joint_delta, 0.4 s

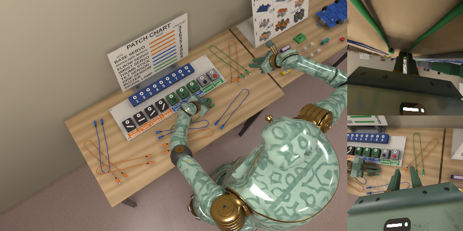R joints -25 69 32 132 83 -75 44, 419 -400 220, 63 11 -77, 16 -99 -1, 26. L joints 66 -4 -101 45 -51 38 -95, 475 -177 15, -5 -82 -57, 100 -6 0, 10. Torso joints 367. Base. Camera 169 398 1412, 25 -25 -93, -69 -72 1

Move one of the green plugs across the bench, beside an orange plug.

R500500500501500499500500 L563549476624493453604490 B500500500
